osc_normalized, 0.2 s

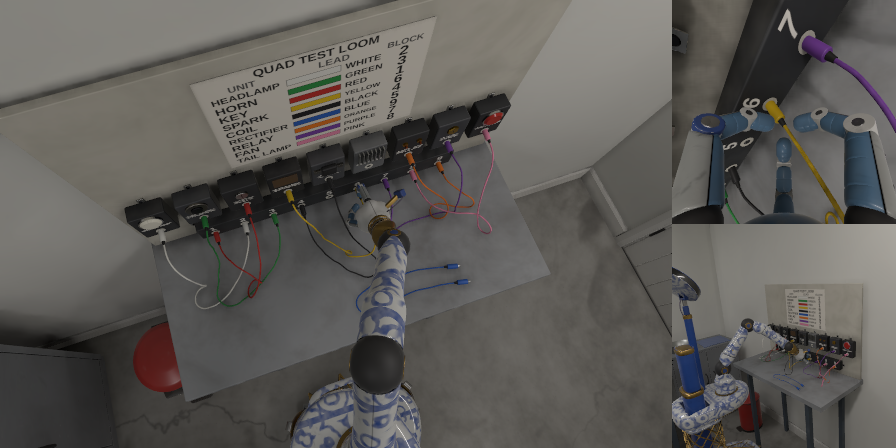R 677 -188 68, 75 2 -67, -66 -3 -75, 24, tips 0 -20 134, 17 10 132, -17 10 132. Base. Camera 260 14 1225, 30 -10 -95, -30 -95 0

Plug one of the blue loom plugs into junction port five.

[-0.059, -0.001, 0.060, 0.000, 0.000, 0.000, 0.62, 0.000, -0.001, -0.007, -0.012, -0.007, 0.001, 0.000, 0.000, 0.000, 0.000, 0.000, 0.000]
